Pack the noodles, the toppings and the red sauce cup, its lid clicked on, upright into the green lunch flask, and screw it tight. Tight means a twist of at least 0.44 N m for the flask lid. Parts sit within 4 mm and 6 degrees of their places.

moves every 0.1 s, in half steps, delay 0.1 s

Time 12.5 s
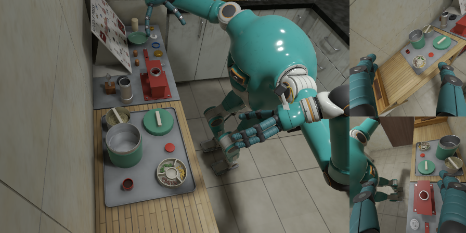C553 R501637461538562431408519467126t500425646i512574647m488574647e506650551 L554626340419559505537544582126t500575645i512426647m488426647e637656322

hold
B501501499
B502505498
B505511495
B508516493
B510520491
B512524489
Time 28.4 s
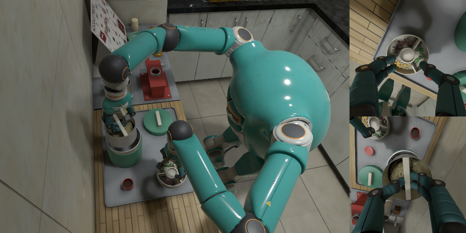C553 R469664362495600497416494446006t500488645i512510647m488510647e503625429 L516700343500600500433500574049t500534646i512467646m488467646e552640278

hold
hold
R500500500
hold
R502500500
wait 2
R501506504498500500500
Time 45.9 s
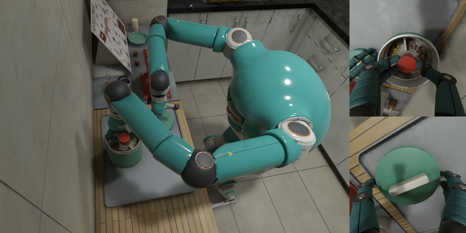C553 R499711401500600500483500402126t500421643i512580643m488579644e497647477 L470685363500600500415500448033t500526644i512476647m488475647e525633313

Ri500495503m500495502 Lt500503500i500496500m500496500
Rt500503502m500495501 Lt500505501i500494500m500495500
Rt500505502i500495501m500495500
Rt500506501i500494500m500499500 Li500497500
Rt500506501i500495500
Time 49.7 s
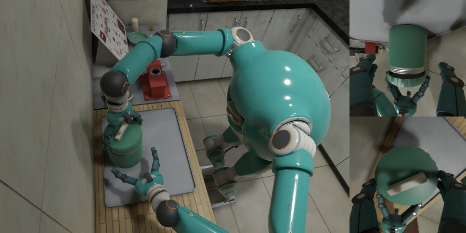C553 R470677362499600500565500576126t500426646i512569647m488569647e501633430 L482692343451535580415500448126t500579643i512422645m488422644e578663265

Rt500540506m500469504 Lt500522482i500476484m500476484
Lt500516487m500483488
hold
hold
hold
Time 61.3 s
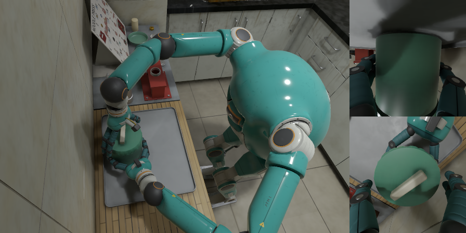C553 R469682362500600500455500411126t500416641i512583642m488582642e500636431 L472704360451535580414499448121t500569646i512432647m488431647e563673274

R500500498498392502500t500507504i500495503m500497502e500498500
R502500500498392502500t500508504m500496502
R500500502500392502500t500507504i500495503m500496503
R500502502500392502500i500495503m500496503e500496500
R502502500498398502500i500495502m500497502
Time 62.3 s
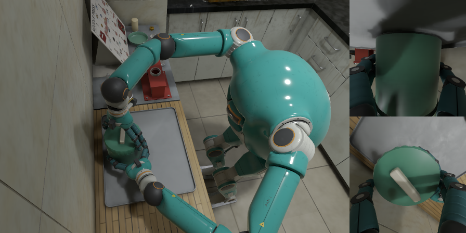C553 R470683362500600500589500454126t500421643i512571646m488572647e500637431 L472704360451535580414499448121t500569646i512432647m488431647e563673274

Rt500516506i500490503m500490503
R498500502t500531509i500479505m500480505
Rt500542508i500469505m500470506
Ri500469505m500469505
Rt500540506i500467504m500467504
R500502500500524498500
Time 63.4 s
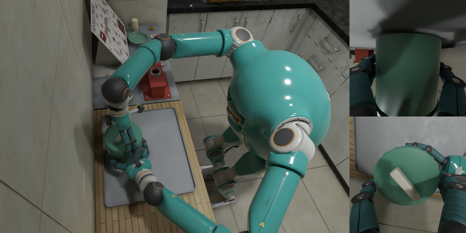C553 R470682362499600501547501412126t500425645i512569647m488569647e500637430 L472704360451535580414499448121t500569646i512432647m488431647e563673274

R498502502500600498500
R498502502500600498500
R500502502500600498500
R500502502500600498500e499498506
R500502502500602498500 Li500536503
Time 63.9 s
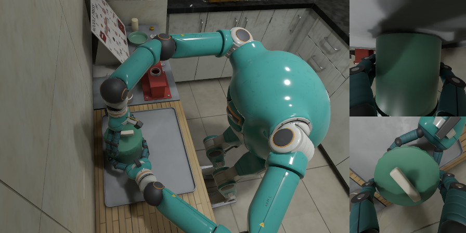C553 R469682362500600500455500411126t500425645i512569647m488569647e500637430 L472704360451535580414499448121t500569646i512432647m488431647e563673274

R500502502502602498500
R500502502502600498500
R500502502502600498500e501496504
R502502502501600496500
R502502500501600496500
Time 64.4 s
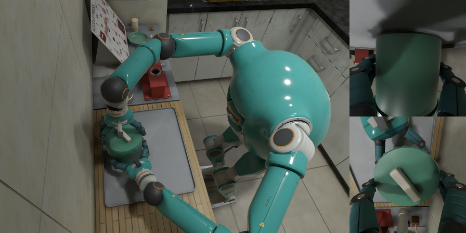C553 R469683362499600500400499494126t500425645i512569647m488569647e500636431 L472704360451535580414499448121t500569646i512432647m488431647e563673274

R502502500501590496500t500538506i500466504m500466504
R502502500501568496500
R502502500501554496500
R502502500499550496500e498496498
R502502500499550496500
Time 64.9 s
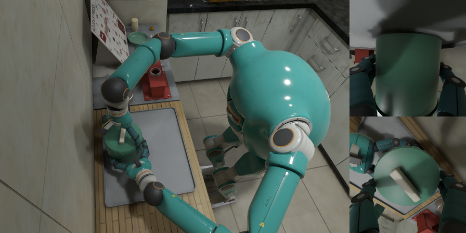C553 R469683363498600501417498556126t500425645i512569647m488569647e500636431 L472704360451535580414499448121t500569646i512432647m488431647e563673274

R502502500499552496500
R502502500498546498500
R502502498498534498500
R500502498498524498500
R498500500500494500500 L498500500500498500500
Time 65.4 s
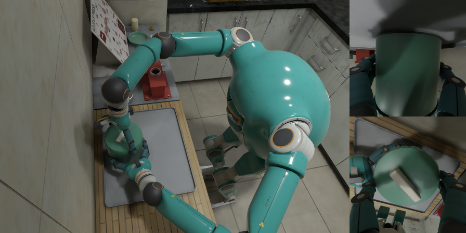C553 R469683363499600501442498582126t500425645i512569647m488569647e500635431 L472704360453535581413499450121t500569646i512432647m488431646e563673274

hold
hold
hold
hold
Rt500519506i500483504m500483504 L500500500t500481503i500518503m500516503
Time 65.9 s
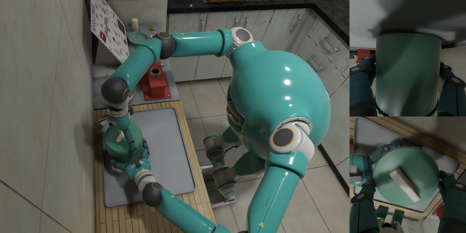C553 R469683363499600502440498580126t500425645i512569647m488569647e500636431 L472704360453535581413499450121t500570646i512432647m488431647e562673274

R500498500t500501500i500500501m500500501 L500500498t500501500i500500501m500500501
R500496500t500499500i500502500m500502500 L500498498t500501500i500498500m500498500
R500492500t500498499i500503500m500503500 L503498494t500502500i500497500m500497500
R500470500t500497499i500503500m500503500 L508492485t500503500i500497500m500497500
R500448502498500502500t500493496i500509496m500509496 L516488474500498500500t500508498i500493498m500493498
R502436516497492510500t500489494i500513493m500513493 L521480465t500515493i500486493m500486492
R503436535495482519500t500492495 L526476459t500514492i500485492m500487492
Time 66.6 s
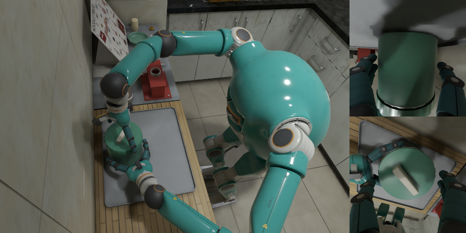C553 R469677363498600501440498580126t500420643i512574646m488575646e500632431 L474702357452535581414499449126t500575645i512427646m488425646e565672272

R502454555494474529500e484468595 L526466459t500510493
R504478569495468536500 L524460459i500494496
R505490576496466538500m500501499 L524450463493500495500
R505492576496466540500i500501499 L521444465485498490500
R505492576500466540500 L521438467482498487500
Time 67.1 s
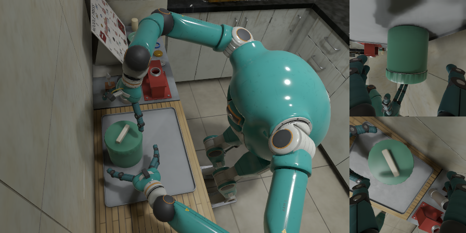C553 R469666378471595492424482563126t500412638i512585640m488586640e497626456 L480693346452537580414499449126t500589637i512412638m488412638e575662266

R505494576504468541500t500501500 L521440467482500487500
R505494574506470541500 L519440466482498487500
R504496571506472541500 L519442468480498487500
R503496563507476535500e532498586 L516448474481500489500
R503496549506482527500 L513460478483500489500
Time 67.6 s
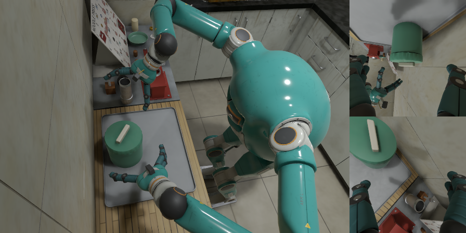C553 R470664398440578481422450538126t500413638i512586639m488586639e502627485 L486676336456556570415500447126t500589637i512412638m488412638e580643264

R502498527504492515500 L508478487489498492500
hold
hold
hold
R500500500500500500500 L500500500
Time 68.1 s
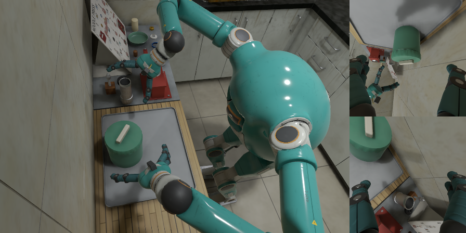C553 R470663405433570478427439531126t500413638i512586639m488586639e506627493 L488671333459564565416500446126t500589637i512412638m488412638e580639265

hold
hold
hold
hold
hold
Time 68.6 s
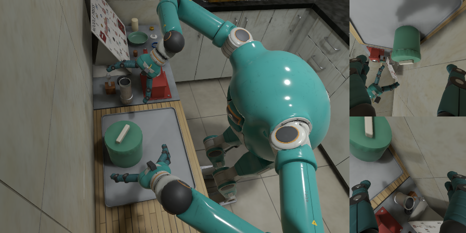C553 R470663405433570478427439531126t500413638i512586639m488586639e506627493 L488671333459564565416500446126t500589637i512412638m488412638e580639265

hold
hold
hold
hold
hold
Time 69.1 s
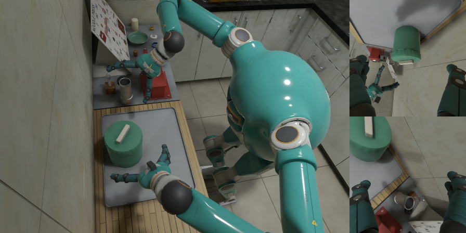C553 R470663405433570478427439531126t500413638i512586639m488586639e506627493 L488671333459564565416500446126t500589637i512412638m488412638e580639265

done
